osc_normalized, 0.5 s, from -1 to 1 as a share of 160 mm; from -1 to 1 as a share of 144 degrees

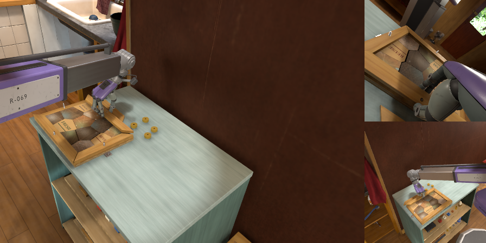R 510 433 48, 0 0 -100, -98 -21 0, 27, tips 15 22 122, 24 63 123, 6 65 123, -8 28 64, -17 31 57. Base. Camera 252 -518 719, 46 67 -58, 86 -50 10

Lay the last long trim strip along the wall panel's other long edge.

[-0.002, 0.002, -0.055, 0.000, 0.000, -0.003, 0.73, 0.000, 0.000, 0.000, 0.000, 0.000, 0.000, 0.000, 0.000, 0.000, 0.000, 0.000, 0.000, 0.000, 0.000, 0.000, 0.000, 0.000, 0.000]
